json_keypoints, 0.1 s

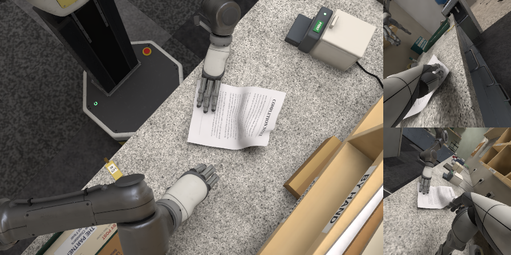R 592 -219 188, 0 2 -100, 9 100 2, 104, tips 9 -10 133, 25 113 134, 7 112 135, -11 113 131. L 423 102 -21, 22 1 -98, -37 93 -7, 38, tips 31 -108 97, 29 -157 102, 5 -166 109, -19 -157 105. Camera 623 -233 953, -15 17 -97, 75 66 -1
{"right": {"points": [591.2, -221.6, 308.2, 585.9, -280.8, 187.0, 597.2, -157.6, 189.5], "thumb": [8.7, -10.4, 132.7], "index": [24.8, 112.7, 134.4], "middle": [6.7, 112.2, 135.5], "ring": [-11.4, 112.8, 131.4]}, "left": {"points": [396.2, 100.9, 95.7, 412.3, 128.9, -23.4, 433.4, 75.5, -19.2], "thumb": [31.4, -107.7, 96.7], "index": [29.2, -157.1, 102.3], "middle": [4.9, -166.0, 109.4], "ring": [-19.0, -156.7, 105.1]}}

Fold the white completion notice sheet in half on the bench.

{"right": {"points": [591.1, -222.0, 308.1, 585.8, -281.1, 186.9, 597.1, -158.0, 189.4], "thumb": [8.9, -10.5, 132.7], "index": [24.8, 112.8, 134.4], "middle": [6.7, 112.4, 135.5], "ring": [-11.4, 113.0, 131.4]}, "left": {"points": [402.6, 119.3, 94.2, 418.0, 149.3, -24.9, 439.0, 92.1, -21.0], "thumb": [30.0, -104.5, 101.0], "index": [28.9, -157.8, 101.9], "middle": [5.2, -165.9, 110.2]}}
